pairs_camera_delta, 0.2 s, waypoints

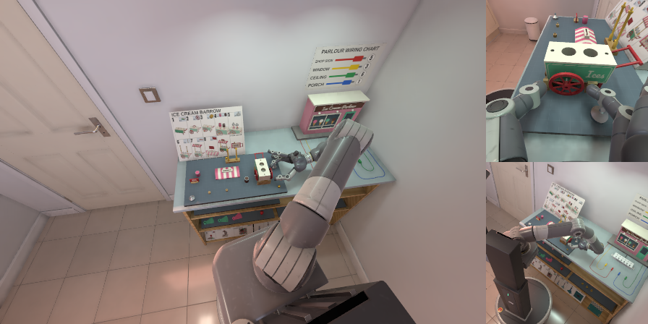R 182 51 1000, -89 38 24, -17 -77 61, 65, tips 0 -45 176, 30 122 159, 0 43 178, -30 125 157. Base. Head -21 52. Camera 882, 0 -62 -78

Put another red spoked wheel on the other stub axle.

position x=+1 y=+2 z=+3 rotation rx=+1.0 ry=-0.4 rz=+0.3 grip=-23 thumb thumb_x=+0 thumb_y=+12 thumb_z=+0 index index_x=+0 index_y=+3 index_z=-3 middle middle_x=+0 middle_y=-12 middle_z=+0 ring ring_x=+0 ring_y=+1 ring_z=+0 | base forward=+0 left=+0 turn_left=+0.0 | head pan=+0.1 tilt=+0.0
